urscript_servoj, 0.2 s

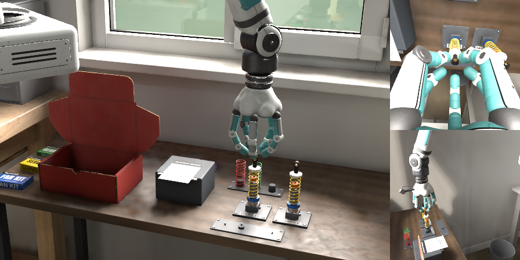R joints 10 57 96 0 27 96, 590 -89 163, 0 0 -100, -26 -97 0, 32, tips 0 -24 146, 22 -8 146, 14 19 146, -14 19 146, -22 -7 146. Torso joints 888. Base. Camera -226 -966 661, 55 75 -36, 81 -59 1
servoj([0.1659, 0.9870, 1.6796, -0.0044, 0.4757, 1.6686])
rq_move(204)
set_thumb([0.000, -0.024, 0.146])
set_index([0.022, -0.008, 0.146])
set_middle([0.014, 0.019, 0.146])
set_ring([-0.014, 0.019, 0.146])
set_little([-0.022, -0.007, 0.146])
set_torso([0.888])
set_base([0.000, 0.000, 0.0000])

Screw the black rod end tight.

servoj([0.1793, 0.8969, 1.7601, -0.0042, 0.4862, 1.6553])
rq_move(191)
set_thumb([0.000, -0.028, 0.146])
set_index([0.026, -0.009, 0.147])
set_middle([0.016, 0.022, 0.146])
set_ring([-0.016, 0.022, 0.146])
set_little([-0.026, -0.008, 0.146])
